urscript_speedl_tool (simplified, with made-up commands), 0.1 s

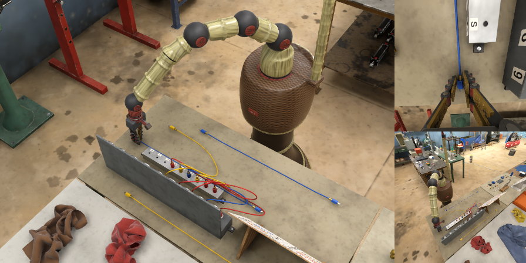R -392 1770 1482, -9 99 6, -60 0 -80, 17. Base. Camera 1792, -4 76 65, 100 6 0

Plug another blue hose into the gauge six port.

speedl(in_tool([0.000, 0.000, 0.000, 0.00, 0.00, 0.00]), a=5)
rq_move(255)
set_base([0.000, 0.000, 0.00])
